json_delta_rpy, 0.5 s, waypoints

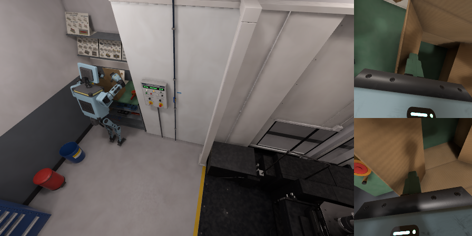R 550 17 1119, 32 21 -92, -16 97 16, 0. L 527 286 1115, 36 -8 -93, 16 -98 14, 0. Base. Camera -1013 -1786 2589, 61 25 -75, 38 -92 0

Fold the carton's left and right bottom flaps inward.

{"right": {"position": {"x": 0.5, "y": 16.4, "z": 23.4}, "rotation": {"roll": 2.7, "pitch": 0.8, "yaw": -0.5}}, "left": {"position": {"x": 3.4, "y": -16.0, "z": 23.8}, "rotation": {"roll": -3.1, "pitch": -0.6, "yaw": 0.2}}, "base": {"forward": 0.1, "left": 0.0, "turn_left": 0.0}}
